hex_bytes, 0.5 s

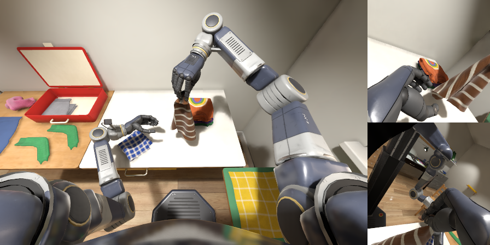R 6 306 328, -20 93 -30, -53 -36 -77, 0, tips 11 44 124, 21 45 124, 1 51 127, -12 47 122, -28 49 110. L -149 518 345, 95 29 -13, -14 0 -99, 40, tips 15 -19 124, 21 -74 125, 4 -74 126, -12 -75 122, -28 -77 109. Base. Head 0 54. Camera 1430, 0 82 58, 100 0 0

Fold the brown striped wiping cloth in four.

800800800800800800FFF80080080080080080080080080080080080080080080082291E9F484B8DC7E4B9080477D7E47FF8467F18018387F1800812801800818800800800800800800
